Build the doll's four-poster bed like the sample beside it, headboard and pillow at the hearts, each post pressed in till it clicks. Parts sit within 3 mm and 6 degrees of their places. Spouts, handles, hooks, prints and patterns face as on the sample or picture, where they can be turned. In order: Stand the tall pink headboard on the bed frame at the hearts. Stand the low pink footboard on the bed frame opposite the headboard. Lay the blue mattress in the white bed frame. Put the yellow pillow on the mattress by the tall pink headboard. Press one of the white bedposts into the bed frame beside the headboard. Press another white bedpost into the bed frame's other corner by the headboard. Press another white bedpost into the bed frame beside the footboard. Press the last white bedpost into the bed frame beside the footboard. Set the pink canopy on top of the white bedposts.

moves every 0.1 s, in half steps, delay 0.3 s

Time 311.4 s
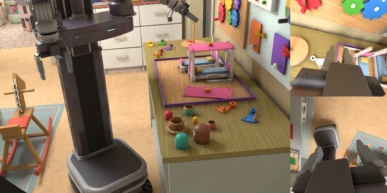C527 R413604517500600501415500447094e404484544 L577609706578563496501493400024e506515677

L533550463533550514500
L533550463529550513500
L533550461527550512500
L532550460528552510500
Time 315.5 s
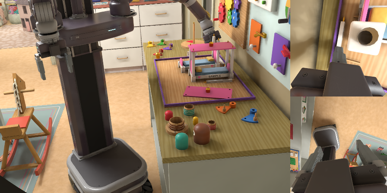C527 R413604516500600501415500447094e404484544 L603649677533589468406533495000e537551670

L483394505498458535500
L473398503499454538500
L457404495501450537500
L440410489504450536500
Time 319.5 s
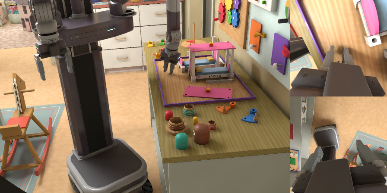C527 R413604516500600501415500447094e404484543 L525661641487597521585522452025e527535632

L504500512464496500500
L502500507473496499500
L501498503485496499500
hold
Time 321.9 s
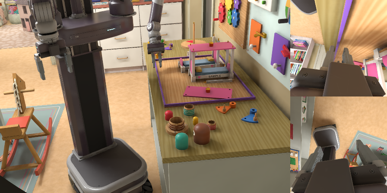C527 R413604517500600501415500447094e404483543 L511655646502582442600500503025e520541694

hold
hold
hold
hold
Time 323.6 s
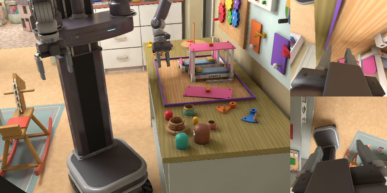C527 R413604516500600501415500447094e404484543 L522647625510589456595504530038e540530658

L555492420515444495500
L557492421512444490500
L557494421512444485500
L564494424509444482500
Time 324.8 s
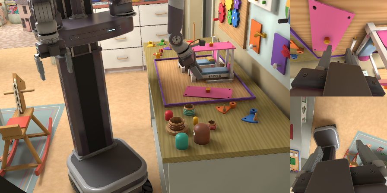C527 R413604516500600501415500447094e404483543 L564644582553583514504481598038e528527580

L581500568493460461500
L575504568493468468500
L566508563494478475500
L550514548498486482500
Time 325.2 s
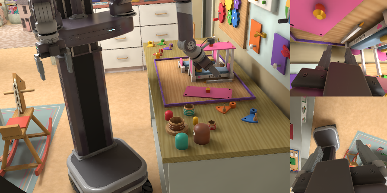C527 R413604516500600501415500447094e404483543 L581644590564571528472487595038e533534582

L533520533500492489500
L517522519
L505520510
hold
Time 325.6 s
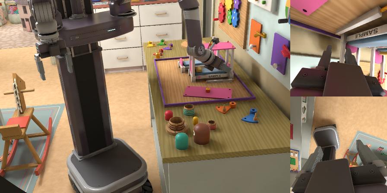C527 R413604516500600501415500447094e404483543 L596647601570560538453499588038e539546590

L497502503
hold
hold
L499498502
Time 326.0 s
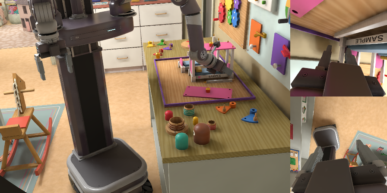C527 R413604516500600501415500447094e404484543 L597650603571559538453500588038e540549591

hold
hold
L499498504
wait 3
L498508499
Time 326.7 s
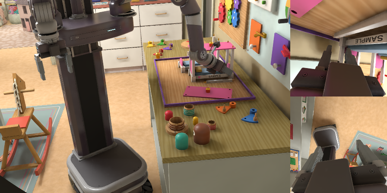C527 R413604516500600501415500447094e404484543 L598650603571559538453500588038e540549591

L498520499
L497532501
L499538502
L500532500498502499500
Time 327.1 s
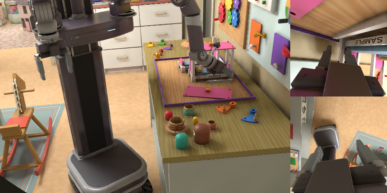C527 R413604516500600501415500447094e404484543 L598653603571559539453500588038e540552591

L500522500498502499462
L497510501
hold
hold
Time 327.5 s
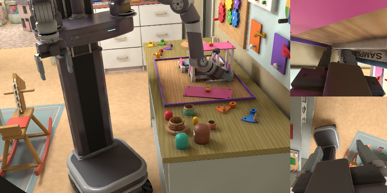C527 R413604516500600501415500447094e404484543 L598659603571559538453500588038e540558591

hold
L497490501
L496478499
L486464493502502501500
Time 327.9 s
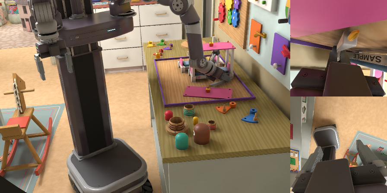C527 R413604516500600501415500447094e404484543 L598660603571559538453500588011e540559591

L471456485504504506500
L456456475512510515500
L447458470517518523500
L445462469522528532500
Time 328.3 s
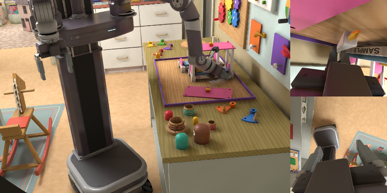C527 R413604516500600501415500447094e404484543 L594654602571560537455498589011e539552589

L446466472527534538500
L450472475528536540500
L454476479526538539500
L457476478524540539500
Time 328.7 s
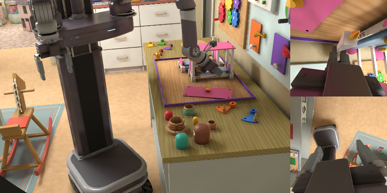C527 R413604516500600501415500447094e404484543 L583646595565568534475476594011e535539584

L456476480522542540500
L456478482522544540500
L455478483520544537500
L454476487518546537500
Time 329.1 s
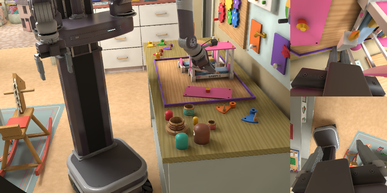C527 R413604516500600501415500447094e404484543 L575642591555577532507458591011e532531583

L454474492517546536500
L452474497515548535500
L450474503513550535500
L452474508511550534500
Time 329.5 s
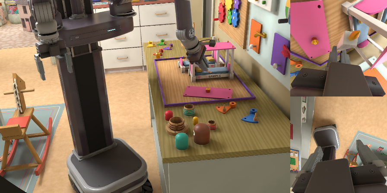C527 R413604516500600501415500447094e404484543 L565636588542587527551453572011e528518583

L452476514509552533500
L454476521505552532500
L454478528504554529500
L458478534503554527500
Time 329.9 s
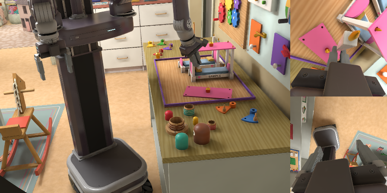C527 R413604516500600501415500447094e404484543 L555631589529593522583464543011e526509587

L459480536503556527500
L462482539499556525500
L463484542498556523500
L464484544497556520500
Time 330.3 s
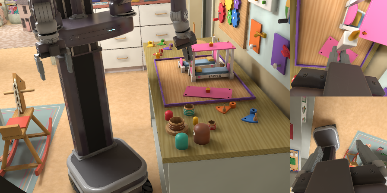C527 R413604516500600501415500447094e404484543 L547627595519597516597479510011e525503592

L466486545494558517500
L469486548493558514500
L469486550491558512500
L471488549490558511500
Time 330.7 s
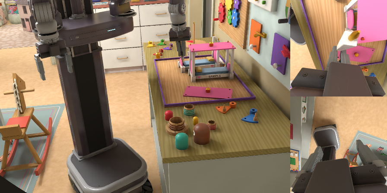C527 R413604516500600501415500447094e404484543 L539623604508599507593495463011e526496605

L473490550488558509500
L475492550490558505500
L475492550489558502500
L477492551487558500500
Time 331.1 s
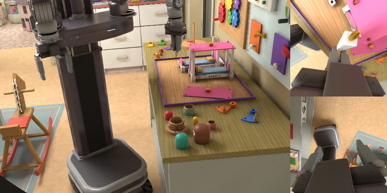C527 R413604516500600501415500447094e404484543 L535620613502600499573498431011e524494616

L479494550486558497500
L481496551485556494500
L486498550484556492500
L490500550484556490500
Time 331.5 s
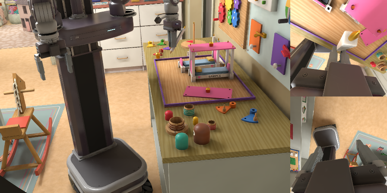C527 R413604516500600501415500447094e404484543 L530619624498599489537490408011e514494630

L492504550486556486500e492514544
L497508550485556484500e504514548
Re499502502 L501510549485556484500e502524548
Re500500500 L506514547485554482500e499530542
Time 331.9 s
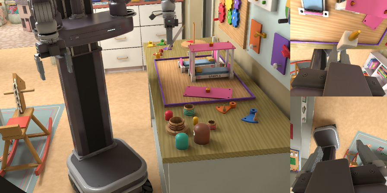C527 R413604516500600501415500447094e404484543 L528619636498597476490476404011e505498643

L509516544485552477500
L513520539486552476500
L516524538486552474500
L520528533487552472500
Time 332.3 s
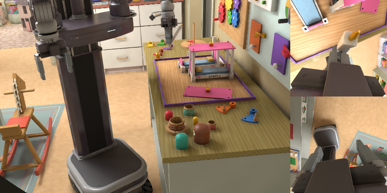C527 R413604516500600501415500447094e404484543 L529622646499593464449469420011e506504652

L524528532486552469500
L527530531486550467500
L527532531486548467500
L530538534488544468500
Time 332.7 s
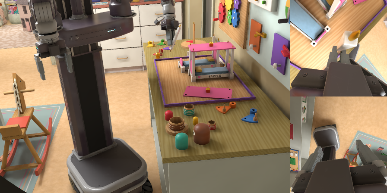C527 R413604516500600501415500447094e404484543 L533627653501589455421473445011e508511659

L533544538490540469500
L533546538494530475500e528560545
Re502498494 L526546533495520483500e526554539
L516538521499510491500e518540526
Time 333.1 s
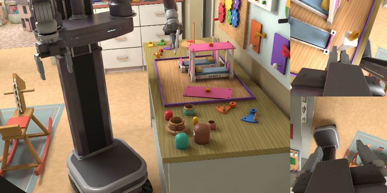C527 R413604516500600501415500447094e404484543 L539635660503583444403489479011e511524668

L506528507e510524512
L502512501
L499502497501500498500
hold
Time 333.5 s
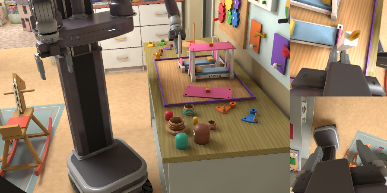C527 R413604517500600501415500447094e404483543 L544644666504581441400499492011e517537676

hold
hold
hold
hold
L499498497
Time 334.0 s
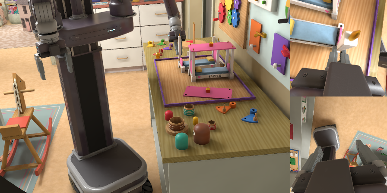C527 R413604517500600501415500447094e404483543 L544645665505581441400500492011e517538676

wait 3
L498500499
L499504497
L499506497
L498506499
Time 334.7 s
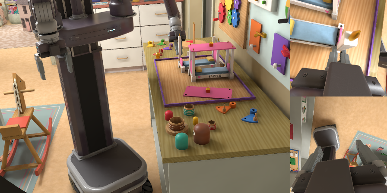C527 R413604517500600501415500447094e404483543 L544645665505581441400500492011e517538676

L498508499
L500508500
L500508500
L498508499
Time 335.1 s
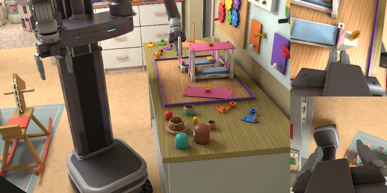C527 R413604517500600501415500447094e404483543 L544647665505581441400500492011e517539676

L498508499
L498506499
hold
L498500499
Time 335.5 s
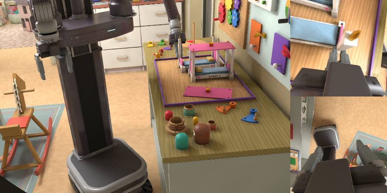C527 R413604517500600501415500447094e404483543 L544649665505581441400500492011e518541677

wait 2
L499504497
L499508497
L497512497
L498514495
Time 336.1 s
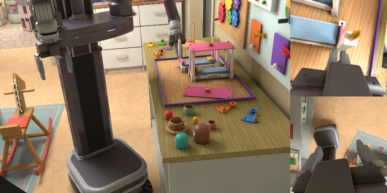C527 R413604516500600501415500447094e404483543 L544649665505581441400500492011e518542677

hold
hold
hold
L497506497
